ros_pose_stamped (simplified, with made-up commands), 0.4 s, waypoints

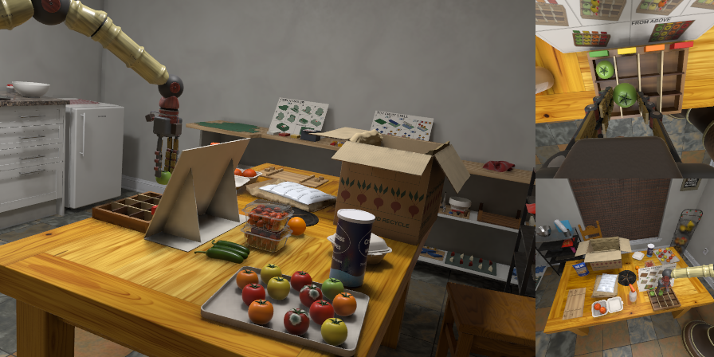R 728 -255 934, -2 0 -100, -98 -21 2, 48. Base. Camera -292 -1509 1302, 76 61 -22, 64 -76 11
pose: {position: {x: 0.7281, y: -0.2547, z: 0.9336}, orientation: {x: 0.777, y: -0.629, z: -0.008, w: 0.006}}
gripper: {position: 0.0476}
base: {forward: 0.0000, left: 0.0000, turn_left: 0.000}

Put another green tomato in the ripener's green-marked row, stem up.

pose: {position: {x: 0.7760, y: -0.2282, z: 0.8924}, orientation: {x: 0.791, y: -0.612, z: -0.002, w: 0.001}}
gripper: {position: 0.0430}
base: {forward: 0.0003, left: 0.0001, turn_left: 0.000}
